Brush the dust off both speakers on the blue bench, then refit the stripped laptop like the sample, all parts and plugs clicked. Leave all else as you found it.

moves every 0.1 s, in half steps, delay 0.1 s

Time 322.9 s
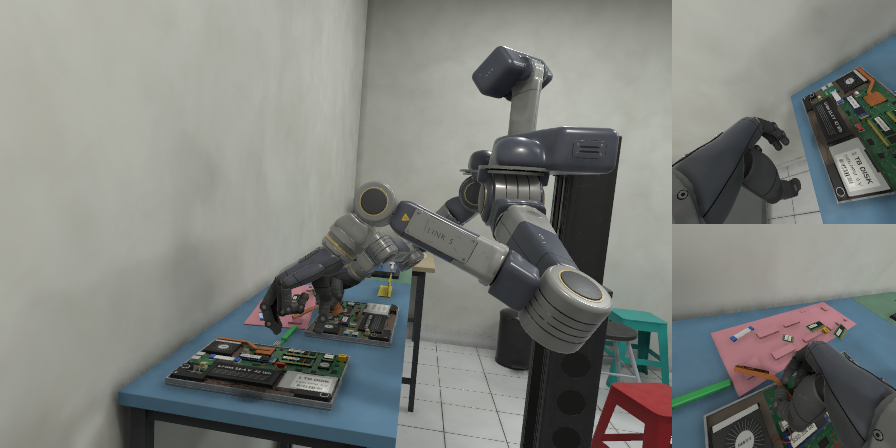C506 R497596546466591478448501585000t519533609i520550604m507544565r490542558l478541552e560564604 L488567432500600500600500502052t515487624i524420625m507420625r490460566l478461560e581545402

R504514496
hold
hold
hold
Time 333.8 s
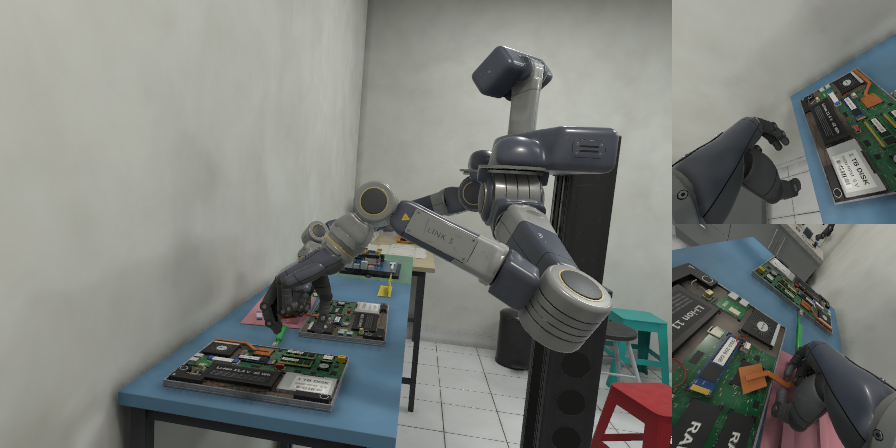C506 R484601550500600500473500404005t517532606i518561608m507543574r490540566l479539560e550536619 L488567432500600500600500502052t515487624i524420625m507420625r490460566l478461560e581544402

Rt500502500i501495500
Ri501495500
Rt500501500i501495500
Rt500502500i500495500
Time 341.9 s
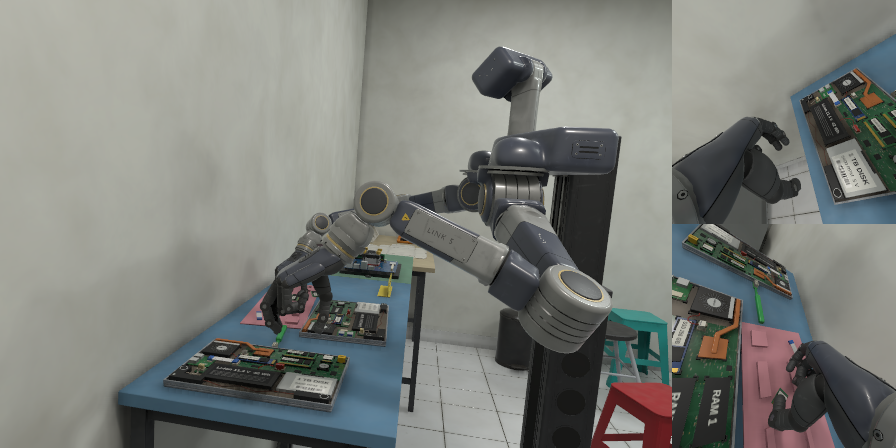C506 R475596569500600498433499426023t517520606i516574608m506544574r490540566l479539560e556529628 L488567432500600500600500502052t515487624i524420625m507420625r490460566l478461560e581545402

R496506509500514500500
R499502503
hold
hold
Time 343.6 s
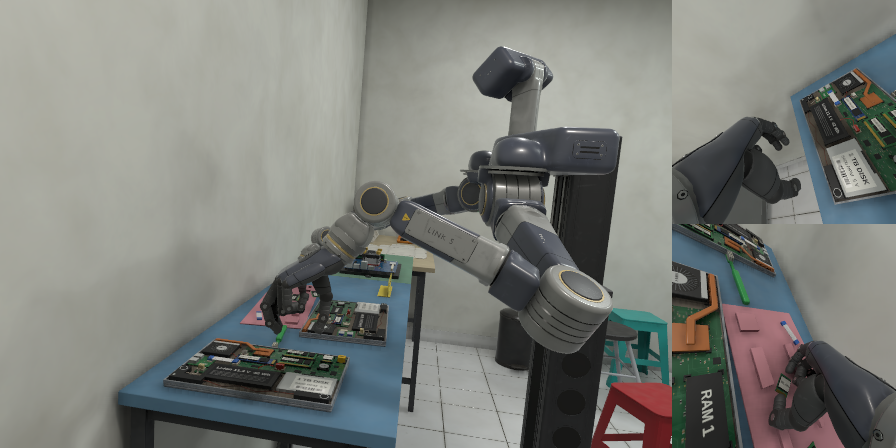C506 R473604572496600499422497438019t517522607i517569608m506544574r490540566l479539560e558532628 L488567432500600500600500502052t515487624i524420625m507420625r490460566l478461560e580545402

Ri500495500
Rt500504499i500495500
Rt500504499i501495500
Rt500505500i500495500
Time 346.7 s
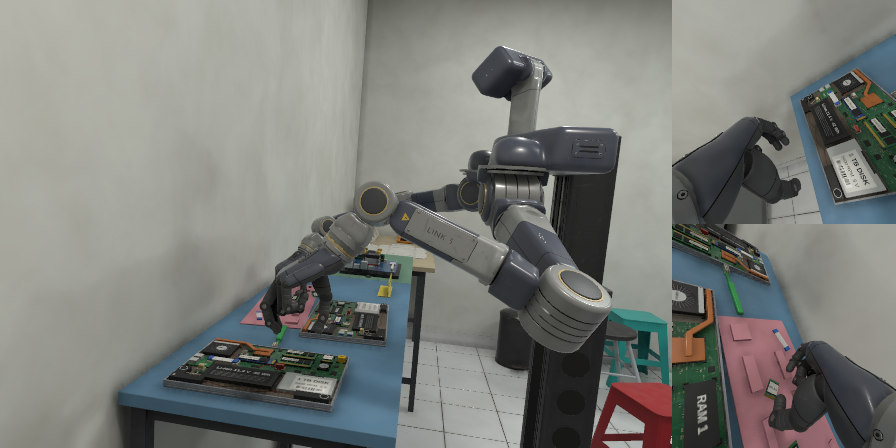C506 R472596573496600499422496437023t517521606i516573608m506544574r490541566l479539560e558527630 L488567432500600500600500502052t515487624i524420625m507420625r490460566l478461560e581545402

R498516501503438496500i500501500
R498518501504442498500
R500518500502460499500
R503516501500482500500
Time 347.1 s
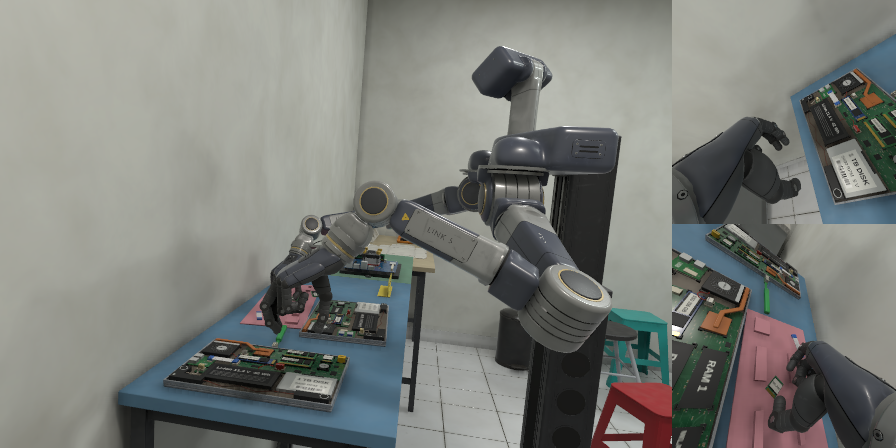C506 R472600573499600500457500410025t517519606i516575608m506544574r490541566l479539560e552536621 L488567432500600500600500502052t515487624i524420625m507420625r490460566l478461560e581545402

R504508503500494500500
R504502503
hold
hold
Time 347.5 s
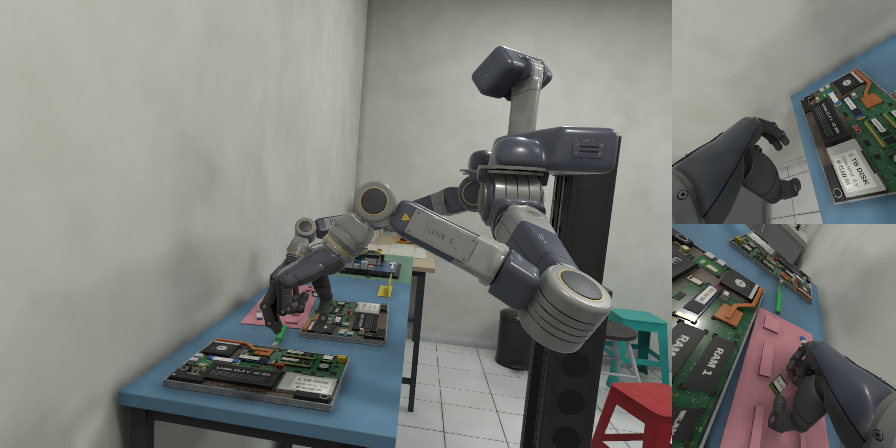C506 R472602573500600500462500408025t517519606i516575608m506544574r490541566l479539560e552536620 L488567432500600500600500502052t515487624i524420625m507420625r490460566l478461560e581545402

R501508502e496496497
R501514502
R501512502
R502508499
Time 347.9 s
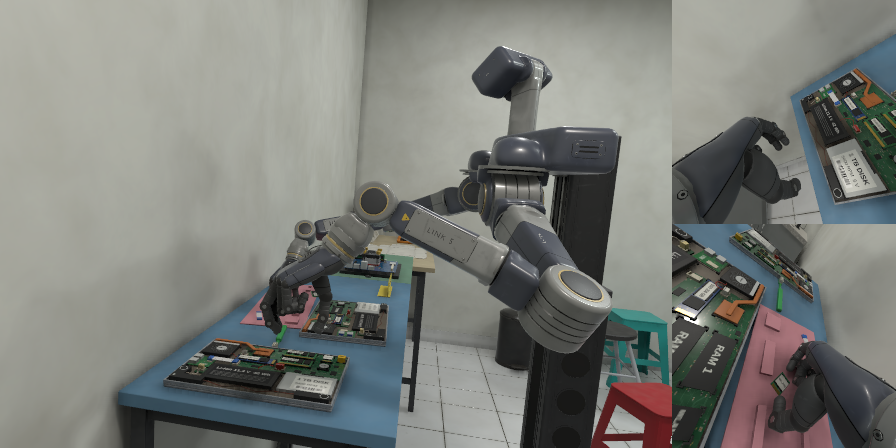C506 R472604573500600500461500408025t517519606i516575608m506544574r490541566l479539560e551536620 L488567432500600500600500502052t515487624i524420625m507420625r490460566l478461560e581545402

hold
hold
Ri500501500
hold
hold
R503500501
R503502501
hold
Ri500501501
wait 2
Rt500504501i500496501
Rt500504500
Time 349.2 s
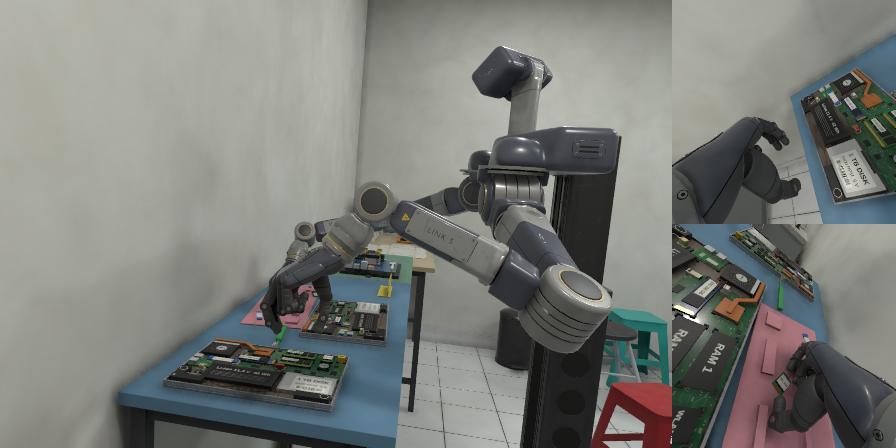C506 R472605573500600500461499408025t517519606i517574607m506544574r490541566l479539560e551537619 L488567432500600500600500502052t515487624i524420625m507420625r490460566l478461560e581545402

Ri500495500
Rt500502500i500495500
Ri500495500
Rt501503500i501495500
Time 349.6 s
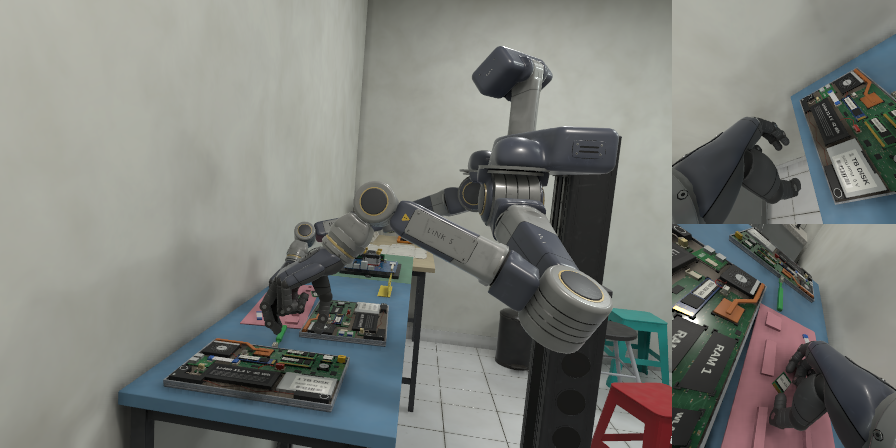C506 R472605573500600500462499408019t517523606i517570607m506544574r490541566l479539560e551537619 L488567432500600500600500502052t515487624i524420625m507420625r490460566l478461560e581545402

Ri501495500
Rt500500499i500499500
Rt500502499i500497499m500500498r500500498l500500498
Rt500504498i501496498m500500497r500500497
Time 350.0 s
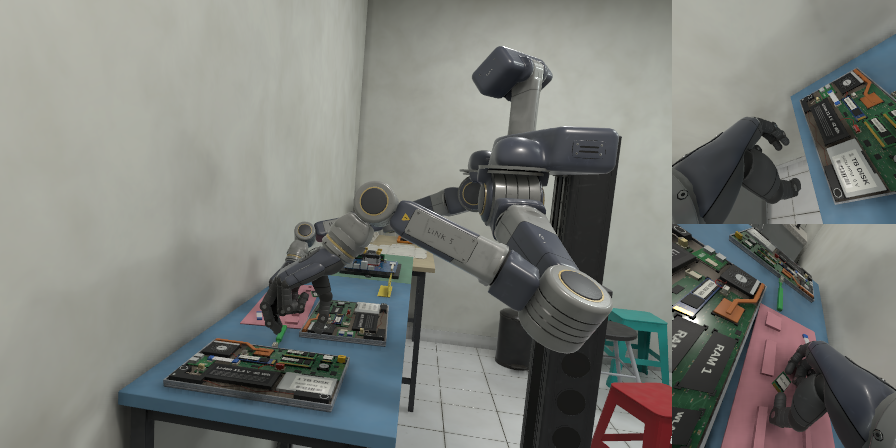C506 R472605573500600500461499408017t517523607i517568608m506544574r490541566l479539560e551537619 L488567432500600500600500502052t515487624i524420625m507420625r490460566l478461560e581545402

R504494503t500504499m500500497l501500497
R504482503t500505499i501494499m500500497r500500497
R503470501m500500497r500500497l501501497
R503464501m500500497
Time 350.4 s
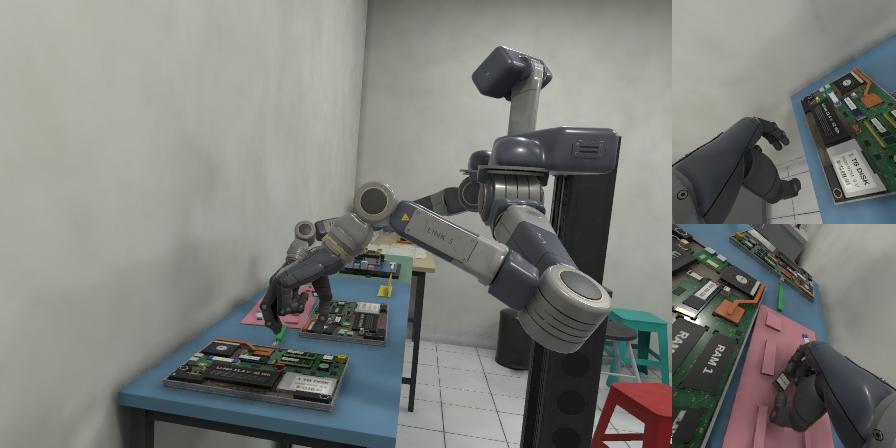C506 R472603573500600500462500408016t516524606i518568607m506544571r490540563l479539557e551536620 L488567432500600500600500502052t515487624i524420625m507420625r490460566l478461560e581545402

R501470502t501504499i500496499m500500497r500500497l500500498
R501482502m500500497r500500497l500500498
Rt500502501i500497502m500500507r500500506l500499505
Rt500502501i500497502
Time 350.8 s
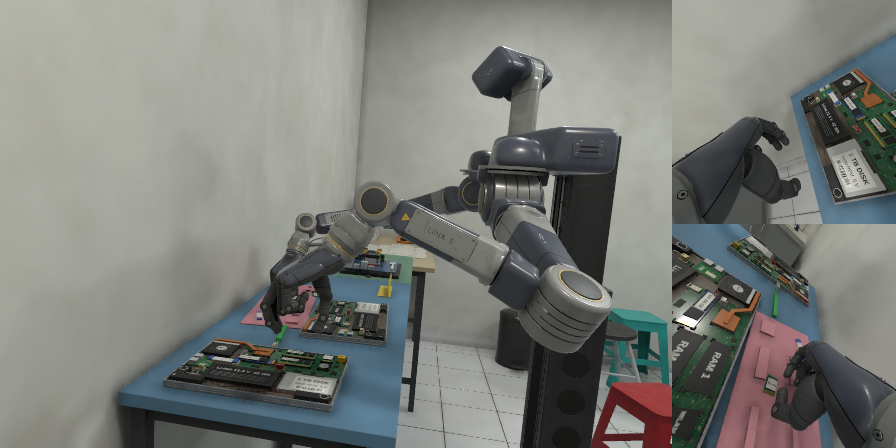C506 R472598573500600500462500408007t517531605i518561606m506544567r491540559l479540554e551534621 L488567432500600500600500502052t515487624i524420625m507420625r490460566l478461560e581545402

Rt500503501i500497501
Rt500504500i500495500m500500502
Rt500495500i499508500
Rt499486501i498516500
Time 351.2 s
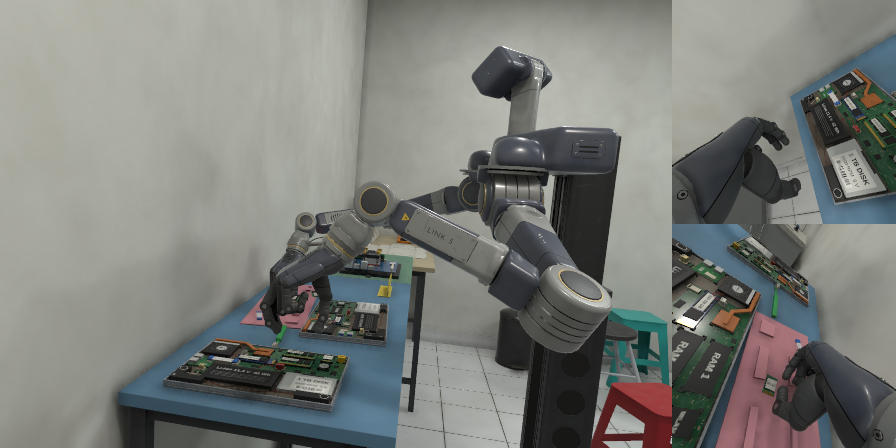C506 R472598573500600500462500408002t517534606i518558608m506544574r491540566l479539559e551534621 L488567432500600500600500502052t515487624i524420625m507420625r490460566l478461560e581545402

Rt499487501
hold
Rt500498499
hold
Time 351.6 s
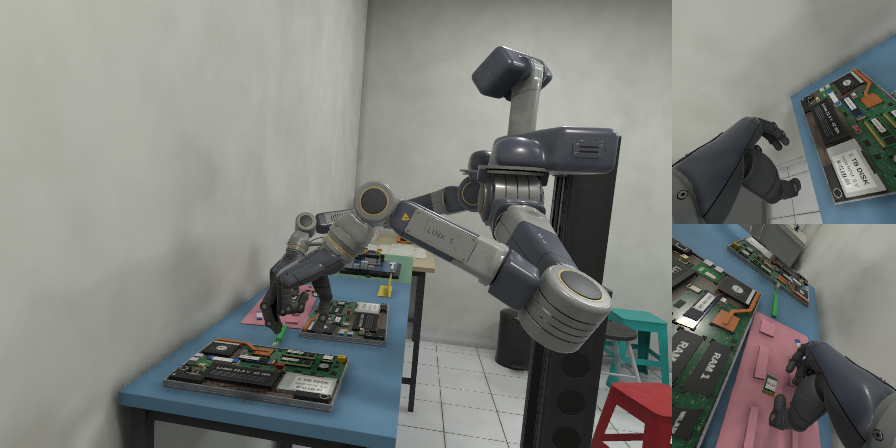C506 R472598573500600500462500408022t517521607i516573608m506543574r490540566l479539560e551534621 L488567432500600500600500502052t515487624i524420625m507420625r490460566l478461560e581545402

R504502500500496500500
R506514499500484500500
R508526498499478503500
R507530496501482502500
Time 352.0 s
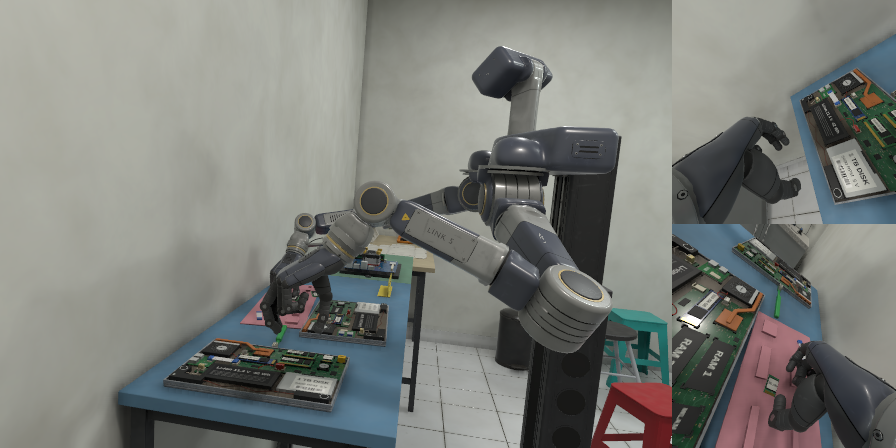C506 R472599573500600500466500406023t517521606i516574608m506543574r490540566l479539560e551535620 L488567432500600500600500502052t515487624i524420625m507420625r490460566l478461560e581545402

R506526499500490500500
R504516500
R504510500
hold
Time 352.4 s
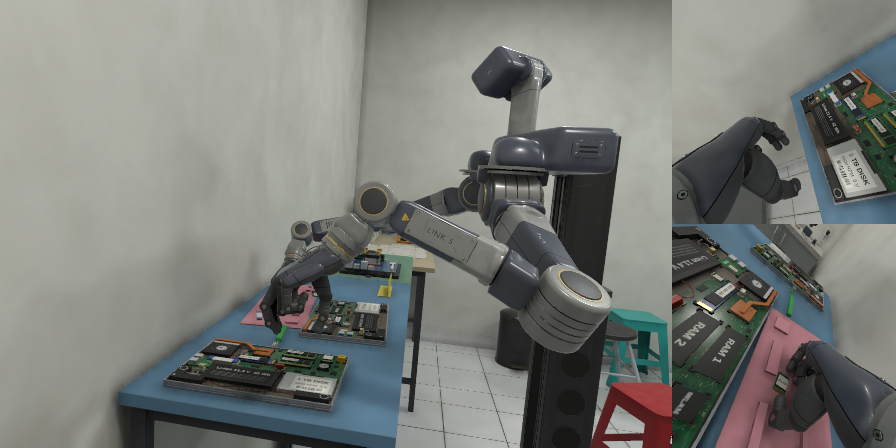C506 R473605572499600500475499403023t517521606i516573608m506543574r490540566l479539560e550538617 L488567432500600500600500502052t515487624i524420625m507420625r490460566l478461560e581545402

hold
R503502501498500501500
R504502503496500502500
R504502503
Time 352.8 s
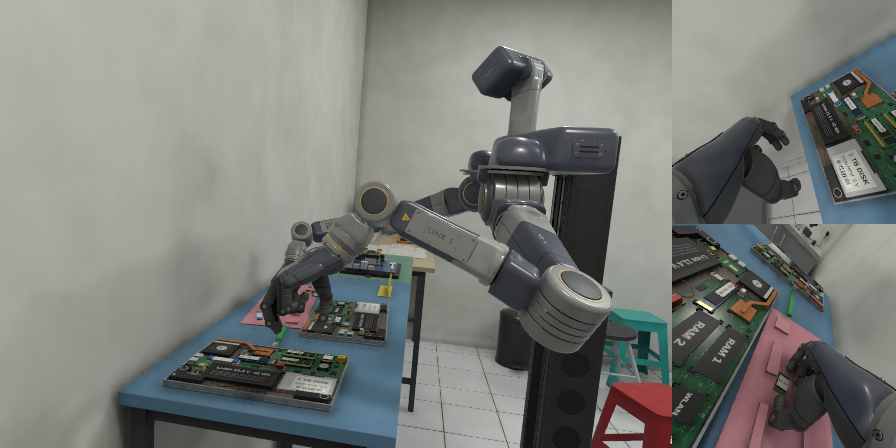C506 R473605572499600499475498403022t517521606i517573607m506543574r490540566l479539560e550538617 L488567432500600500600500502052t515487624i524420625m507420625r490460566l478461560e581545402

hold
Rt500499501
hold
Rt500503501i500496501
Rt500504500
Ri501495500
Rt501504500i501494500
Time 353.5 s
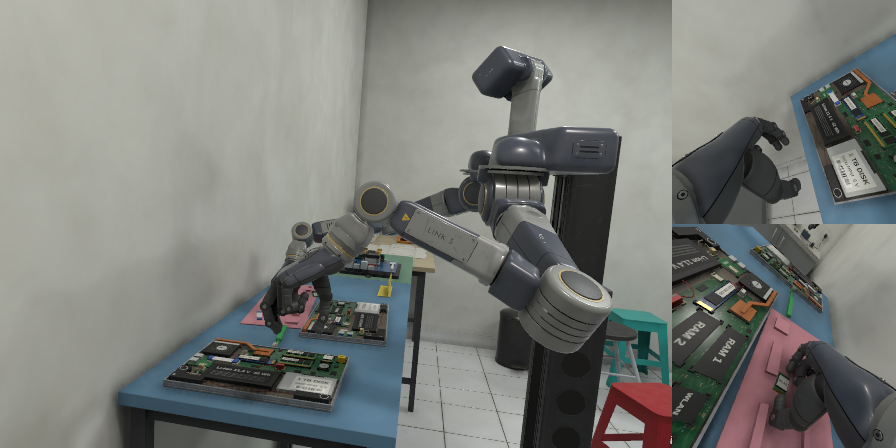C506 R473605572498600498475497403020t517522606i517572608m506543574r490540566l479539560e550539617 L488567432500600500600500502052t515487624i524420625m507420625r490460566l478461560e581545402

hold
Ri500495500
Rt500497500i501495500
Rt500498500i500498499
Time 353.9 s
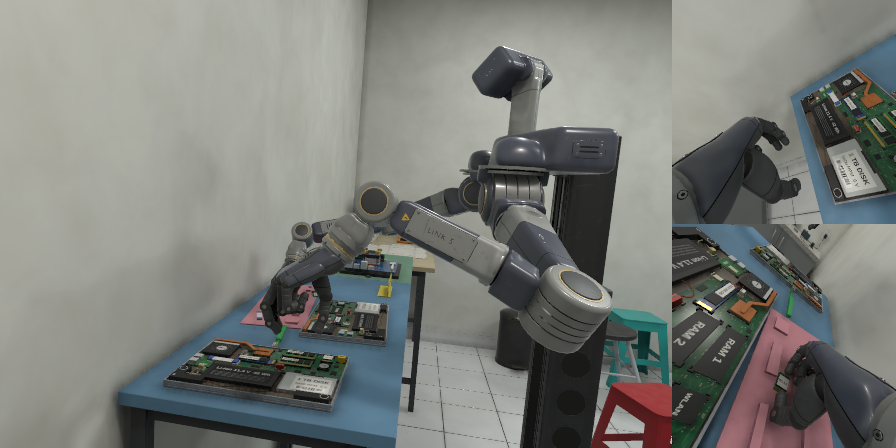C506 R473605572498600498475497403015t517525606i517567608m506543574r490540566l479539560e550539617 L488567432500600500600500502052t515487624i524420625m507420625r490460566l478461560e581545402

Rt500502499i500497498m500500497r500500498l500501498
Ri500498499r500500497l500500497
Ri500497499m500500497
R501496502t501503500m500500497r500500497l501500497
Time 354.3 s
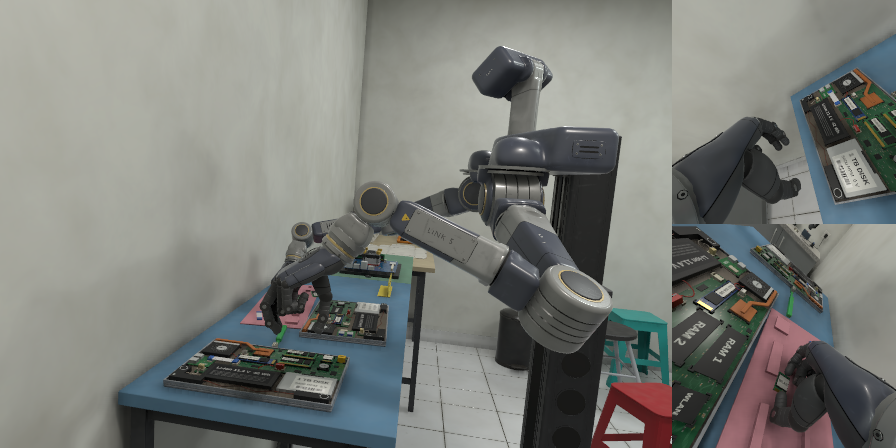C506 R473605572498600498475497403015t517525606i517566607m506543572r491540565l479539558e550539617 L488567432500600500600500502052t515487624i524420625m507420625r490460566l478461560e581545402

R501488502i501495499m500500497r499500497
R503474501t500502499m500500497l501501498
R503462501m500500497r500500497l500501498
R503464501e497478508
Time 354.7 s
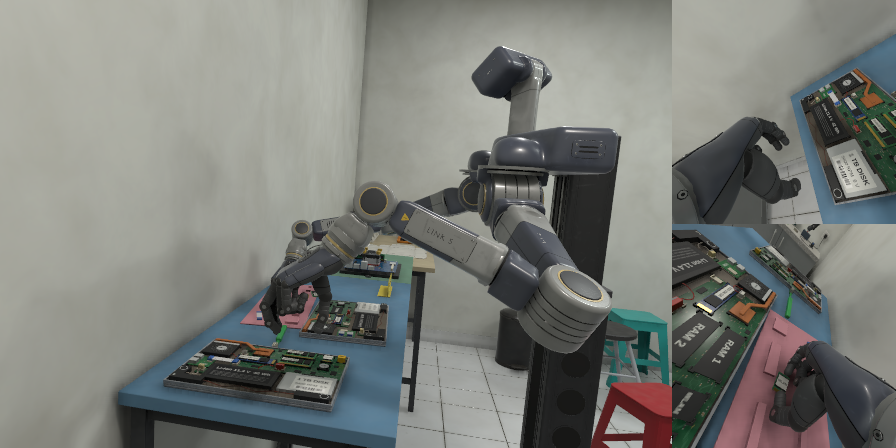C506 R473602573498600498475498403014t518525607i518566608m506543569r490540561l479539555e550538618 L488567432500600500600500502052t515487624i524420625m507420625r490460566l478461560e581545402

R503472501m500500497r500501498l500501498
R503484501
R503494501
Rm500501499r500501499
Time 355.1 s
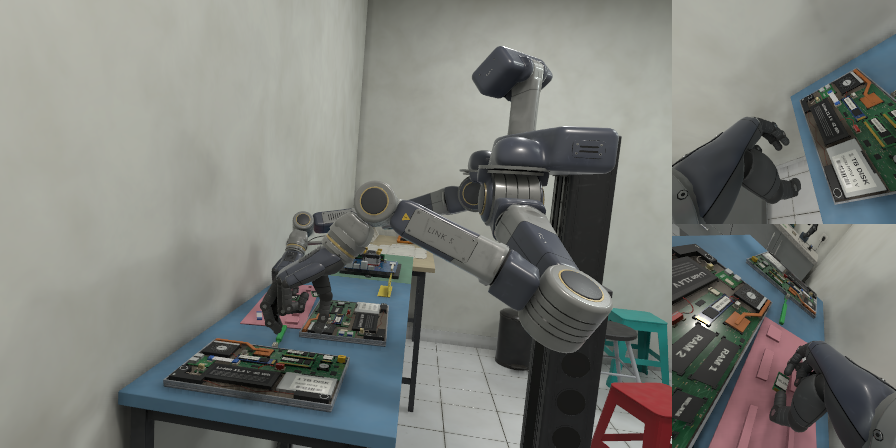C506 R473597572498600498475497403014t518526607i518566608m506544565r490541559l479541553e550534620 L488567432500600500600500502052t515487624i524420625m507420625r490460566l478461560e581545402

hold
hold
B498504500
B491514500
B482527500
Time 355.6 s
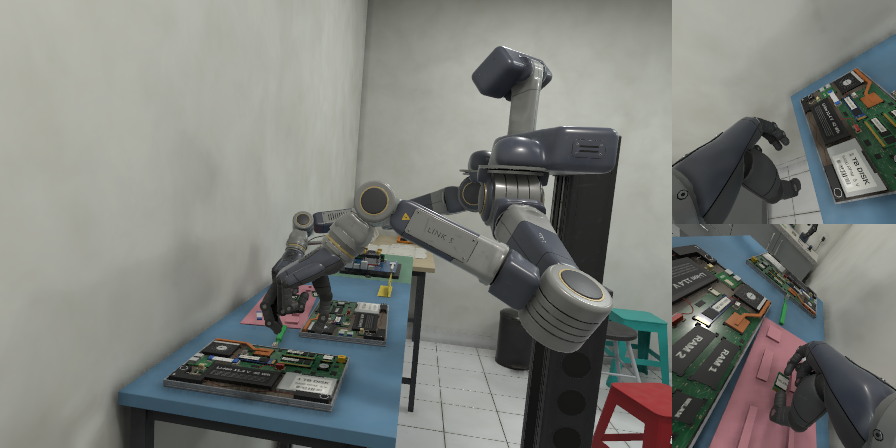C506 R474597571499600497475497403015t518526607i518566608m506544564r490542558l479541552e551534617 L489567431500600499600500502052t515487624i524420625m507420625r490460566l478461560e582545399

B476536500
B476537500
B480530500
B489517500
